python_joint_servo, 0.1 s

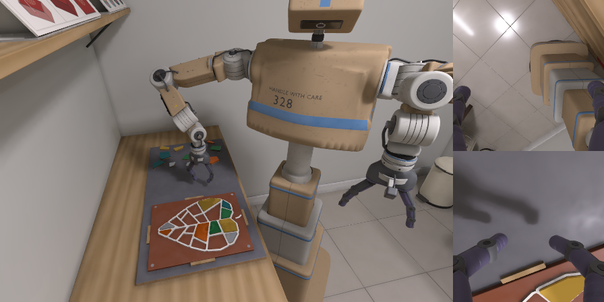R joints 67 68 -109 127 -60 -31 40, 200 -364 62, 0 1 -100, -22 98 1, 46, tips 0 -31 146, 0 31 147. L joints 119 40 -111 125 -76 16 -97, 324 260 285, 0 0 -100, 0 -100 0, 126, tips 0 75 146, 0 -74 147. Torso joints 628. Base. Camera 868 157 753, -72 -42 -55, -49 87 -3
right.servo_j([1.167, 1.179, -1.910, 2.213, -1.040, -0.533, 0.691])
right.gripper.move(0.046)
right.move_thumb(0.000, -0.031, 0.146)
right.move_index(0.000, 0.031, 0.147)
left.servo_j([2.070, 0.691, -1.938, 2.180, -1.320, 0.286, -1.685])
left.gripper.move(0.126)
left.move_thumb(0.000, 0.075, 0.146)
left.move_index(0.000, -0.074, 0.147)
torso.move(0.628)
base.move(0.000, 0.000, 0.000)

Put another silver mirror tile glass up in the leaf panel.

right.servo_j([1.088, 1.406, -1.933, 2.207, -0.871, -0.523, 0.364])
right.gripper.move(0.045)
right.move_index(0.000, 0.031, 0.146)
left.servo_j([2.069, 0.689, -1.938, 2.178, -1.320, 0.285, -1.685])
